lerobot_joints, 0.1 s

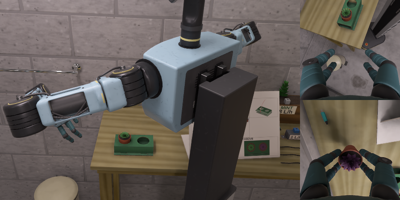R joints 79 85 -117 125 -115 60 95, 313 -337 110, 0 0 -100, -67 74 0, 40, tips 19 -27 131, 19 29 131, -19 30 131, -19 -29 131. L joints 69 68 -91 102 108 -62 -2, 414 223 172, -12 -48 -87, -90 42 -11, 70, tips 19 43 131, 19 -43 131, -19 -43 131, -19 43 131. Torso joints 877. Base. Camera -484 728 927, 59 -62 -52, -71 -71 4
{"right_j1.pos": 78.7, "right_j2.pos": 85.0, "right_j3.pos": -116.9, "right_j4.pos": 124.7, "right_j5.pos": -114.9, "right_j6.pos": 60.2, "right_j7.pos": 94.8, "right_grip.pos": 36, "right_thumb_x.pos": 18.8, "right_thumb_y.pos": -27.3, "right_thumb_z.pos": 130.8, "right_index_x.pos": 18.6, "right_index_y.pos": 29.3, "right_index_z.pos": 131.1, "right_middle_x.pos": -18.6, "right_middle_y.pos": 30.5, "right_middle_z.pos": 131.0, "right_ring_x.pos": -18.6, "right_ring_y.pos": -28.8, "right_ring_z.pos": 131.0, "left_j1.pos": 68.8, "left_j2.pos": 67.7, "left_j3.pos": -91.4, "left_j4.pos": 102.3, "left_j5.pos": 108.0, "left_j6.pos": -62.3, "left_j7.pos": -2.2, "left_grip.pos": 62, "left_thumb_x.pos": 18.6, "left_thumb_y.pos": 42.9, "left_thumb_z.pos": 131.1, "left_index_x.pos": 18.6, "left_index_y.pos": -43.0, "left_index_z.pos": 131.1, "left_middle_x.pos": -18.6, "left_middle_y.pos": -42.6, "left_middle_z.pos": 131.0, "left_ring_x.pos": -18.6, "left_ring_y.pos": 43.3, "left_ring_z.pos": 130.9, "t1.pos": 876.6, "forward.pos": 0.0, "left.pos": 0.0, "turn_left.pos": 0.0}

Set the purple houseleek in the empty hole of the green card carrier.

{"right_j1.pos": 79.3, "right_j2.pos": 72.6, "right_j3.pos": -113.5, "right_j4.pos": 122.7, "right_j5.pos": -112.8, "right_j6.pos": 63.8, "right_j7.pos": 103.7, "right_grip.pos": 23, "right_thumb_x.pos": 18.6, "right_thumb_y.pos": -19.4, "right_thumb_z.pos": 129.1, "right_index_x.pos": 18.6, "right_index_y.pos": 15.7, "right_index_z.pos": 128.3, "right_middle_x.pos": -18.6, "right_middle_y.pos": 17.0, "right_middle_z.pos": 128.5, "right_ring_x.pos": -18.6, "right_ring_y.pos": -15.8, "right_ring_z.pos": 128.2, "left_j1.pos": 68.8, "left_j2.pos": 67.8, "left_j3.pos": -91.4, "left_j4.pos": 102.5, "left_j5.pos": 108.0, "left_j6.pos": -62.2, "left_j7.pos": -2.2, "left_grip.pos": 63, "left_thumb_x.pos": 18.6, "left_thumb_y.pos": 43.4, "left_thumb_z.pos": 130.7, "left_index_x.pos": 18.6, "left_index_y.pos": -43.1, "left_index_z.pos": 131.0, "left_middle_x.pos": -18.6, "left_middle_y.pos": -43.0, "left_middle_z.pos": 131.0, "left_ring_x.pos": -18.6, "left_ring_y.pos": 43.5, "left_ring_z.pos": 130.7, "t1.pos": 876.7, "forward.pos": -0.1, "left.pos": 0.0, "turn_left.pos": 0.0}
